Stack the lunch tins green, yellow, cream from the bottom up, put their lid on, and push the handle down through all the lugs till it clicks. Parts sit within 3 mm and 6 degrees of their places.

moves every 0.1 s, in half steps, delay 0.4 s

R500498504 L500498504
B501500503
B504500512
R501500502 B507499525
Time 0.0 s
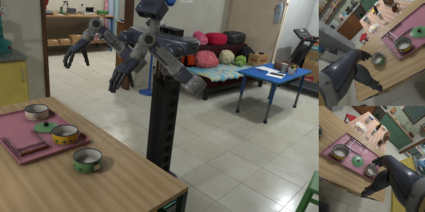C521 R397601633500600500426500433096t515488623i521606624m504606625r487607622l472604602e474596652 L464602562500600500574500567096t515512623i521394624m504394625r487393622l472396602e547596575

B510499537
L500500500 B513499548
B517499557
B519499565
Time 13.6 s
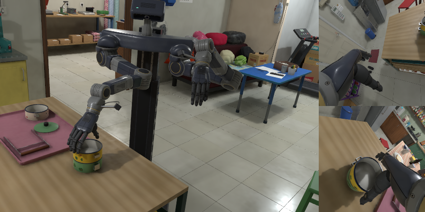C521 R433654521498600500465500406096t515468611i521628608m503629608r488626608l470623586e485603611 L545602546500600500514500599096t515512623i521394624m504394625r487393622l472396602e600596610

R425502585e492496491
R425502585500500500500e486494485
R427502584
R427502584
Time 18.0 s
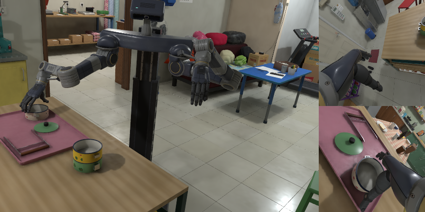C521 R341669627500600500469500405096t515466608i521628609m504628610r487629606l470623586e394607599 L544602546500600500514500599096t515512623i521394624m504394625r487393622l472396602e600596610

Rt500503502i500499500m500495504r500495504l500497503
Rt500503502i500501499m500495504r500495503l500496504
Rt500503502m500495504r500495503l500496504
Rt500503502m501500500r500495503l500495504
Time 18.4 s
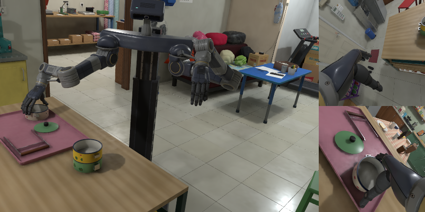C521 R341670627500600500469500405096t515471613i521622614m504621616r487622612l472617592e394607599 L544602546500600500514500599096t515512623i521394624m504394625r487393622l472396602e600596610

Rt500503502r500496503l500495504
Rt500504502r500496503l500496503
Rt500504502r500496503l500496503
Rt500504502r500495503l500493504
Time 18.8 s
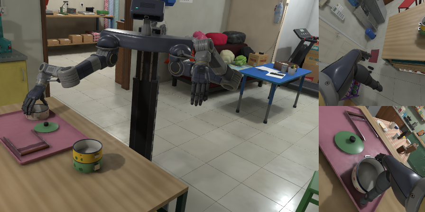C521 R341670627500600500469500405096t515474615i521623613m504617620r488616616l472613596e394607599 L544602546500600500514500599096t515512623i521394624m504394625r487393622l472396602e600596610

Rt500503502r500497501l500494504
Rr500500499
Rr500501499
Rt500510503i500495503m500495501r500505497l500510493
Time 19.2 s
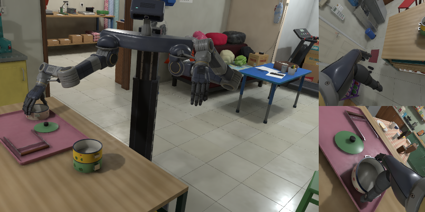C521 R341670627500600500469500405096t515479618i521623613m504619618r488612619l472607600e394607599 L544602547500600500514500599096t515512623i521394624m504394625r487393622l472396602e600596610

Rt500523505i499488505m500491502
Rt501534505i499484506m500489502
R501492502m500489503r500497501
R502482499t501530504i500487506m500487504l500500499
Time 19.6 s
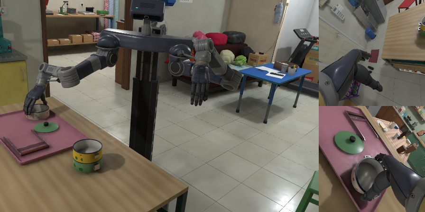C521 R341670627500600500469500405096t515481619i521623613m504619618r487611619l472602603e394607599 L544602547500600500514500599096t515512623i521394624m504394625r487393622l472396602e600596610

R510470489r500496502
R523462477500498500500t500529503i500486505m500486503r500497501
R539458460500494500500
R550458444500492500500e567472469
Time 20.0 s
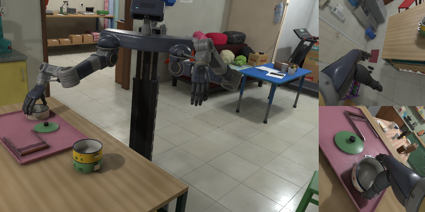C521 R341668627500600500469500405096t515488621i521618615m504618618r487613617l472611598e394607598 L544602546500600500514500599096t515512623i521394624m504394625r487393622l472396602e600596610

R560464433500492500500e585468467
R566470427499492498500e596474473
R567472425499492498500e606478478
R567474425500490500500e608478486
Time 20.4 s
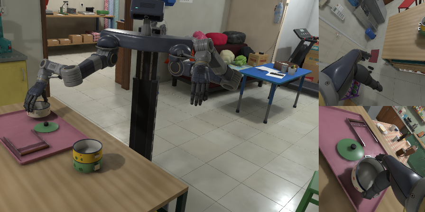C521 R348661620500600500471500404096t515487621i521617616m504617619r487612618l473608600e405602593 L544602547500600500514500599096t515512623i521394624m504394625r487393622l472396602e600596610

R568476426500490500500e603478496
R567476425499490498500e602476502
R567476425497490499500
R567476425497492499500t498529503m501486504
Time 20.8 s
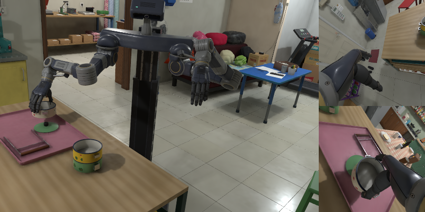C521 R362655604500600500477500403096t516488621i521617616m504617619r487612618l473608600e427597588 L544602546500600500514500599096t515512623i521394624m504394625r487393622l472396602e600596610

R565476426499492498500
R567478425500490500500e580484528
R567478425500490500500e580484531
R567480425500492500500e566488532
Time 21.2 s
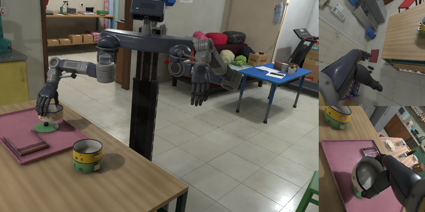C521 R377650587500600500485500401096t516489622i521618615m504618618r487613618l473608600e449593590 L544602546500600500514500599096t515512623i521394624m504394625r487393622l472396602e600596610

R566480423497492499500e556490531
R566480423497490499500e547496528
R567482425500490500500t498528503r501497501e539498526
R567482425500490500500e532498523
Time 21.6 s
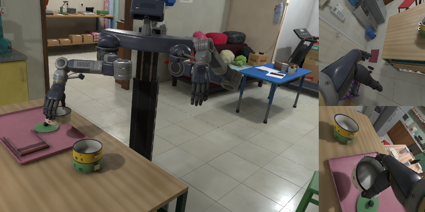C521 R393645567501600501492501400096t515488622i521618615m504618619r487613618l473608599e466590596 L544602546500600500514500599096t515512623i521394624m504394625r487393622l472396602e600596610

R565482426497490499500e522498517
R565484426497492499500e518494515
R567488425499492498500
R565488426500490500500
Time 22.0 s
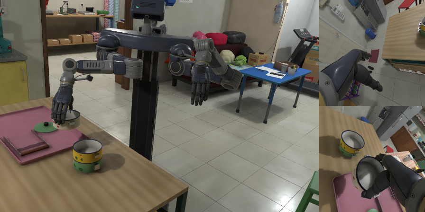C521 R406642552501600501498501400096t515488622i522618615m504618619r488613618l473608599e475589602 L545602546500600500514500599096t515512623i521394624m504394625r487393622l472396602e600596610

R561494430498492501500
R557500435497492499500
R546504449e495506496
R531506462497496499500e490500492
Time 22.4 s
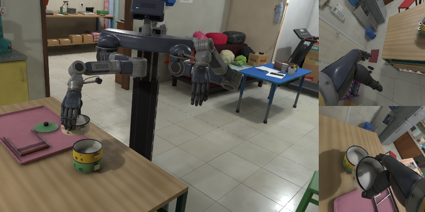C521 R423638533501600501506501400096t514488621i522618615m504618619r488613618l473609599e478589604 L545602546500600500514500599096t515512623i521394624m504394625r487393622l472396602e600596610

R519506477497496499500t500528503i498486506r500496502
R510506489
R503504498
R499500503500500500500
